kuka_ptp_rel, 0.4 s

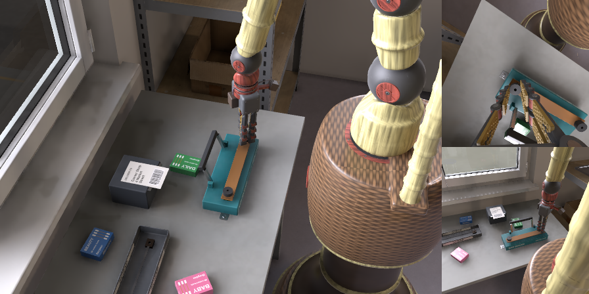R joints 20 11 46 110 1 13 -50, 394 -127 827, 0 0 -100, -49 87 1, 25. Torso joints 262. Camera 233 1126 2098, 13 -68 -72, -99 -17 -1

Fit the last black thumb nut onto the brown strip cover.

PTP_REL {A1 -0.16, A2 0.45, A3 -0.62, A4 0.36, A5 -1.62, A6 -0.18, A7 49.21}
GRIP(20.1)
